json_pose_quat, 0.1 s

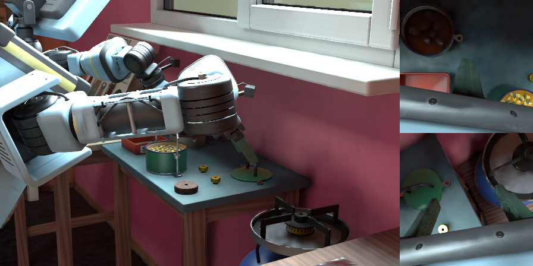R 564 -319 843, 49 -22 -84, -43 -90 -1, 88. L 626 48 851, 50 -15 -85, -30 -95 -1, 0. Base. Camera -342 -1289 1255, 60 76 -26, 79 -62 1
{"right": {"position": [0.564, -0.319, 0.843], "rotation": [0.057, 0.937, -0.211, 0.273], "gripper": 0.088}, "left": {"position": [0.626, 0.048, 0.851], "rotation": [0.038, 0.951, -0.146, 0.270], "gripper": 0.000}, "base": [0.000, 0.000, 0.000]}

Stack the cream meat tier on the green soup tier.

{"left": {"position": [0.628, 0.048, 0.850], "rotation": [0.038, 0.951, -0.145, 0.269]}}
